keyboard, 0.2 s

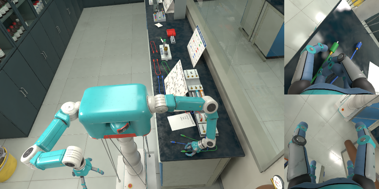R -355 936 321, 0 100 0, 100 0 3, 126, tips 0 -73 123, 72 0 123, 0 72 123, -72 0 123. L 226 1360 616, -72 70 1, -70 -72 1, 0, tips 0 -17 96, 21 0 123, 0 16 69, -21 0 123. Base. Camera 2226, -6 74 67, 100 8 0

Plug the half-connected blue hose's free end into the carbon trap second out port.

L> ring 1 0 0
